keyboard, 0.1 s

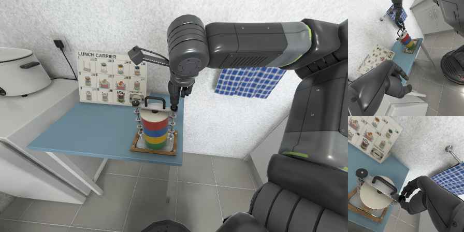R 21 242 338, 0 100 0, 8 0 100, 13, tips 15 33 124, 24 60 125, 6 62 126, -10 40 65, -22 39 60. L -456 179 16, 1 100 0, -70 1 -72, 5, tips 15 -32 124, 15 -62 126, 6 -43 74, -10 -40 66, -22 -39 59. Base. Head -31 35. Camera 1281, 5 67 74, 100 -8 0

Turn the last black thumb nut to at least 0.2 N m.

R> d1 r1 q12
